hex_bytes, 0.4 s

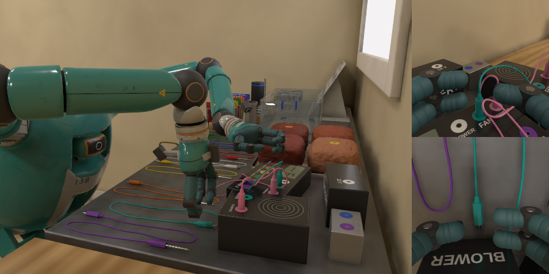R -12 307 606, 9 100 4, 26 -6 96, 24, tips 0 -22 129, 12 19 130, -12 19 130. L 140 219 721, 38 3 -93, -93 3 -38, 22, tips 0 20 130, 12 -19 131, -12 -19 131. Base. Camera 346, 0 26 97, 100 1 0

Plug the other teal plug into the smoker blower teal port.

800800800800800800DAD80080A806800808807800808807800800800800800800D32800800800800800800800800800800800800
